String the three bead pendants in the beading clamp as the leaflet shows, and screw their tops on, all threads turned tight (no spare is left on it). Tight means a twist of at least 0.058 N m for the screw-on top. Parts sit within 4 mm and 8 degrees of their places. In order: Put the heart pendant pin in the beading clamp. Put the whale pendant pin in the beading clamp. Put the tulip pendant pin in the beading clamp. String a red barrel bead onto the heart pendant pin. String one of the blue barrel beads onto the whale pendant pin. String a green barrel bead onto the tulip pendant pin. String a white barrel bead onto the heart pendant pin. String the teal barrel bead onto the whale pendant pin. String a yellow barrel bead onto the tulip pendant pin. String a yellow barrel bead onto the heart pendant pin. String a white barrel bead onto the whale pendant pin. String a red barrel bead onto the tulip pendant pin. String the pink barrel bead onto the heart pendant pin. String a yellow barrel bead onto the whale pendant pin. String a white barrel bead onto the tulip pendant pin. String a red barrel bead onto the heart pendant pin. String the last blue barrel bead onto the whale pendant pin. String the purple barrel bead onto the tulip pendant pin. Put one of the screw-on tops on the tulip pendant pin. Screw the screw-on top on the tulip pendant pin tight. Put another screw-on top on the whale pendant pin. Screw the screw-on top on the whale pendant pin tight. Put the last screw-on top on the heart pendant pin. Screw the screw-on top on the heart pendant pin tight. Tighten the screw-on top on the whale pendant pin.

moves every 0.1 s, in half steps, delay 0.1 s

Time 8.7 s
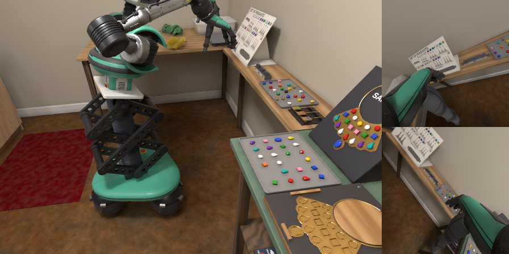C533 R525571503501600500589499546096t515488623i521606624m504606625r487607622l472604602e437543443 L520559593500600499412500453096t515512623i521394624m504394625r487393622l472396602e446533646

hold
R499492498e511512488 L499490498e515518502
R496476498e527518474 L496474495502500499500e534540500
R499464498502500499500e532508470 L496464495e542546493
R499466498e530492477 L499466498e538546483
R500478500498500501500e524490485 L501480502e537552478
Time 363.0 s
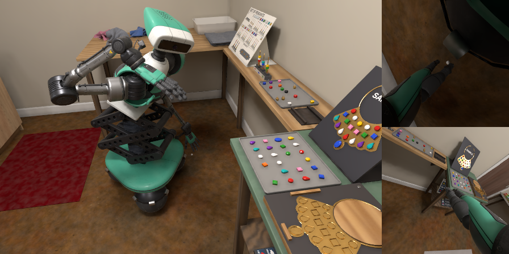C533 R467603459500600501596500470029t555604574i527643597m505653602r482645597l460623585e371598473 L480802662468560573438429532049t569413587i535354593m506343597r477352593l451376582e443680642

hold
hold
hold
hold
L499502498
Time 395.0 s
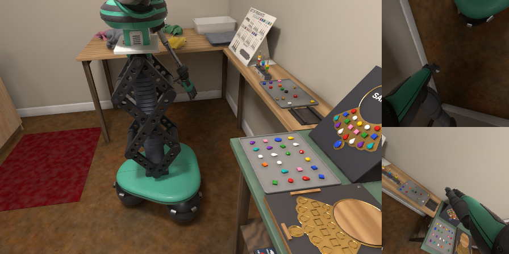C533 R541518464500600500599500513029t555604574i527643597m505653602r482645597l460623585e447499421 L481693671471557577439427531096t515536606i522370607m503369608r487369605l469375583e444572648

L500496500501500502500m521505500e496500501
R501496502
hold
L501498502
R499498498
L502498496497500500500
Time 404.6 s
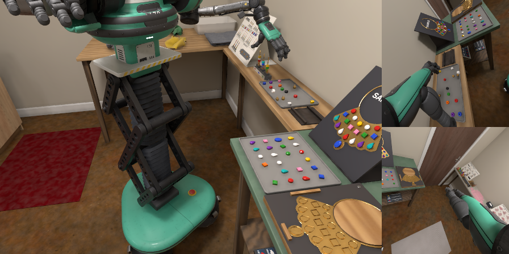C533 R444517354501600500570499428029t555604574i527643597m505653602r482645597l460623585e354499404 L581589526499598519447483583096t515536606i512376610m518366604r487369605l469375583e500551580

L513536536538506510500i509494497e538520483
L512540532532504509500i503494497e532516485
L511544525524502506500i501497498m497503502e523506493
L506552519513502502500
L503554513m497501501
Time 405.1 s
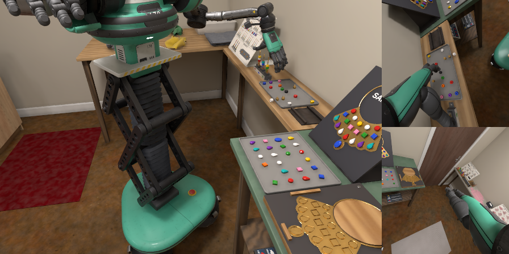C533 R444517354501600500570500428029t555604574i527643597m505653602r482645597l460623585e354500404 L584601535493590543451459577096t515536606i521371607m507369608r487369605l469375583e507554577

L501550507m497500500
L501540502m498500500
L500524500500500500500
L500510500
hold
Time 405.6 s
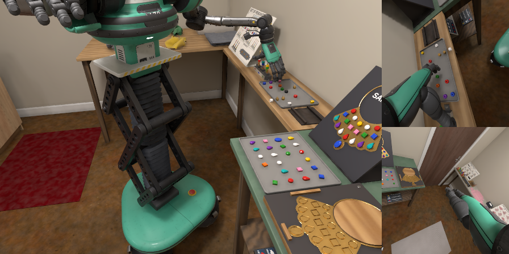C533 R444517354501600500570499428029t555604574i527643597m505653602r482645597l460623585e354500404 L585610536493590543452459577096t515536606i521370607m504370608r487369605l469375583e506556576

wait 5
Lt500497503i499503504m500510504r500502501
Lt500491508i497509508m500543507r500524509l501510510
Lt500483513i495516512m501574488r500570500l504542522
Lt501481513i496523514m502571469r502582474l508576505
Lt500485509i497515509m502543463r503562456l508574470
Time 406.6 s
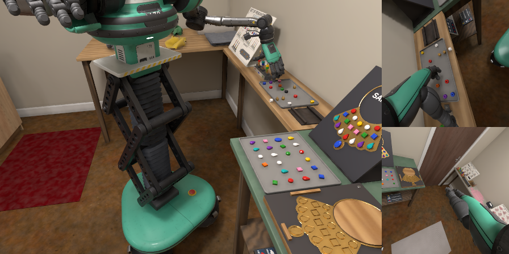C533 R444517354501600500570499428029t555604574i527643597m505653602r482645597l460623585e354500403 L584610536493590543451459577096t515525617i517382617m505429608r487418613l471401602e506556576

Lt503491504m501515477l506543456
Lt500496501i500503501r501505484l502512470
Lm500502495l501501493
Lt498500500r500500495l501500497
L499500496500502500500r500500498
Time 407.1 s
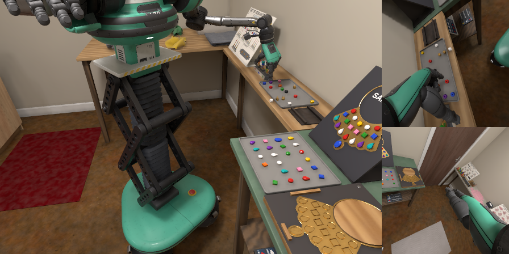C533 R444517354501600500570499428029t555604574i527643597m505653602r482645597l460623585e354500403 L584610536493590543451459577071t516512623i515397625m506456576r490459570l479462563e506556576

L496502490496506501500r500500498l500500498
L494504478490510501500r500500499l500500499
L490506467483516502500e497500500
L485504455479520503500e497500500
L481504445474524501500e495504497
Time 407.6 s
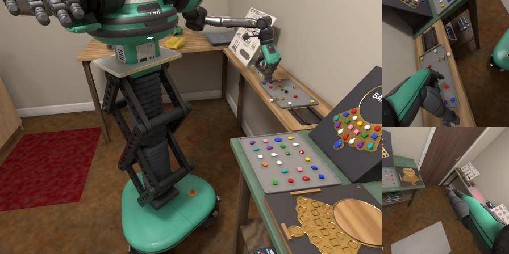C533 R444517354501600500570499428029t555604574i527643597m505653602r482645597l460623585e354499404 L583611530496593536460466585071t515513623i516398625m506457574r490460567l479461560e505556576

L480502435469528501500e493508495
L478496426462530499500e493508495
L476490418456530496500e490510495
L476480412452530491500e489512494
L477470406447528488500e489514491
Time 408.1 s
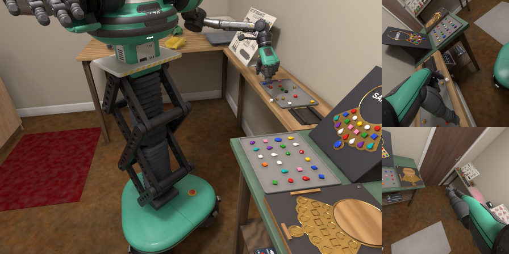C533 R444517354501600500570500428029t555604574i527643597m505653602r482645597l460623585e354500404 L577610509504600503485497599071t515513623i516398625m506457574r490460566l479461560e503558575

L481460405442524485500e488514489
L487450408439518482500e488514489
L492440414439510479500e486514491
L498432422439502476500e485516489
L512426434439494476500e485516486
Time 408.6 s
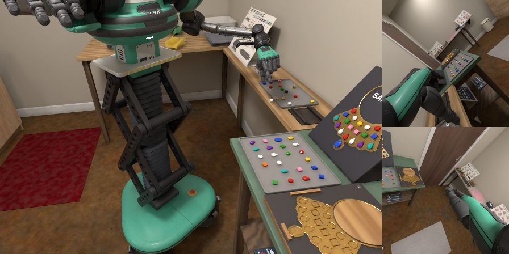C533 R444517354501600500570500428029t555604574i527643597m505653602r482645597l460623585e354500404 L574597483518586452506548587071t515513623i516397625m506457574r490460566l479461560e500562573

L525424449442482476500e487516485
L541424465446472478500e487514488
L555432484455462481500e488514489
L568442502465452488500e489512491
L577460521478444496500e491510492
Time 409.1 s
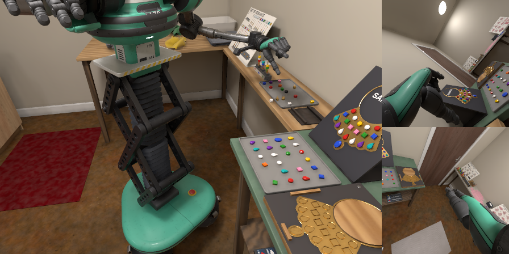C533 R444517354501600500570500428029t555604574i527643597m505653602r482645597l460623585e354499404 L585576473547550427502582558071t515513623i516397625m506457574r490460566l479461560e498565570

L578482535490442504500e493508492
L575504546502444511500e495506494
L565526550513448521500e496504495
L545544548521456530500e497502497
L520560541529468536500e499500498
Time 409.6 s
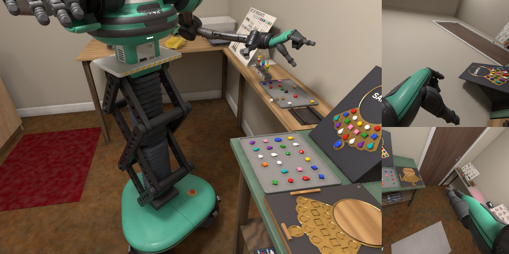C533 R444517354501600500570499428029t555604574i527643597m505653602r482645597l460623585e354499404 L605577484571556458467580550071t515513623i516397625m506457574r490460566l479461560e497565569

L496566532533482541500e500500500
L476566521532494543500e501500502
L458564513532506543500e504498502
L443556505531516542500e504498502
L433546500527524540500e505496503
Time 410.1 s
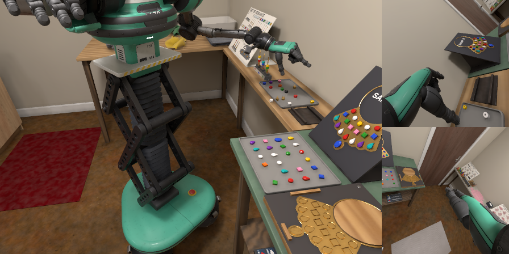C533 R444517354501600500570500428029t555604574i527643597m505653602r482645597l460623585e354499404 L599596492545588484439543566071t515513623i516397625m506457574r490460566l479461560e498565570

L429536495523528536500e505496503
L428526494518530532500e505496503
L431518494514532528500e504498502
L438510496511532525500e507498502
L446504496507528520500e507496502
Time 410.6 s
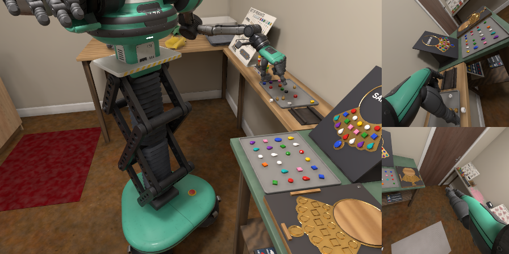C533 R444517354501600500570500428029t555604574i527643597m505653602r482645597l460623585e354499404 L578604491514599493452513587071t515513623i516396624m506457574r490460566l479461560e498564570

L456502496506524516500e505498503
L466500498505518512500e504498502
L477498498502512509500e503500500
L490498501501506504500
L497500500
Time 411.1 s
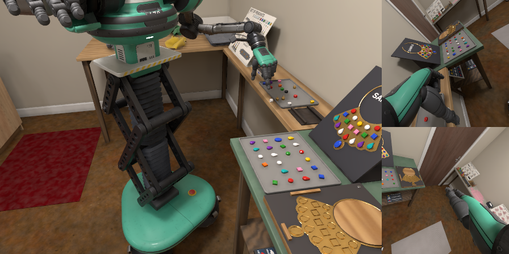C533 R444517354501600500570499428029t555604574i527643597m505653602r482645597l460623585e354499404 L568605490502600496467504594071t515513623i516396624m506457574r490460566l479461560e499564571

L500500500
hold
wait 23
L510496505497502508500t500491502i499503501
L522494510493502517500t500486502i499509501
L539496517491500523500t500484501i500512501
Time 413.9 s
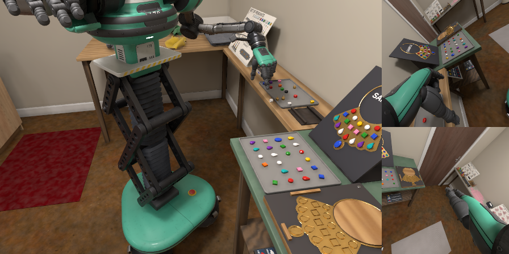C533 R444517354501600500570499428029t555604574i527643597m505653602r482645597l460623585e354499404 L569604491498600495468504595066t515509624i515398625m506457574r490460566l479461560e502564570

L552502523491500529500t500488500i500511500
L556504525489500530500t500490500i500510500
L554504522488500532500t500488500i500511500
L543508519489500530500t500487500i500511500
L533516514491500526500t500489500i500510500
